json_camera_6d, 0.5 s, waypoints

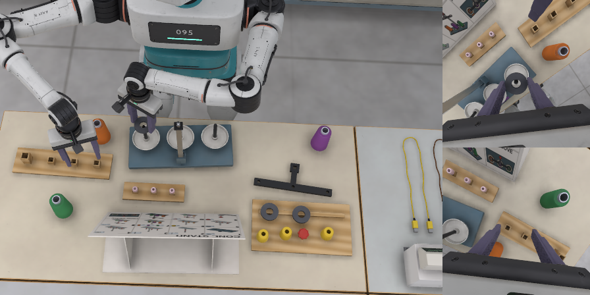R -429 33 1672, -1 49 87, -95 25 -16, 80. L -248 -76 1704, -7 47 88, -85 -49 19, 57. Base. Camera 1677, 4 -42 -91
{"right": {"position": [-0.429, 0.033, 1.672], "rotation": [0.299, 0.834, -0.464, -0.954, 0.255, -0.157], "gripper": 0.080}, "left": {"position": [-0.248, -0.076, 1.704], "rotation": [-0.520, 0.737, -0.431, -0.851, -0.488, 0.193], "gripper": 0.057}, "base": [0.000, 0.000, 0.000]}

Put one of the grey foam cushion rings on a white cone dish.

{"right": {"position": [-0.429, 0.033, 1.672], "rotation": [0.299, 0.834, -0.464, -0.954, 0.255, -0.156], "gripper": 0.080}, "left": {"position": [-0.249, -0.046, 1.765], "rotation": [-0.523, 0.735, -0.431, -0.850, -0.491, 0.191], "gripper": 0.053}, "base": [0.000, 0.000, 0.000]}
